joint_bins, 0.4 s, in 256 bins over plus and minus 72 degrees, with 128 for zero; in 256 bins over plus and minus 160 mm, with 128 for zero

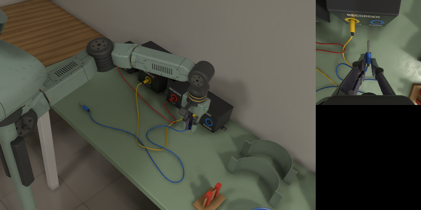R joints 10 104 86 79 81 96 103, 610 -458 73, 7 -1 -100, -24 -97 0, 13. Torso joints 580. Base. Camera -264 -653 915, 71 27 -65, 45 -89 12

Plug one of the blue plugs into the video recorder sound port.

134 125 131 116 131 126 138 0 128 128 128 128
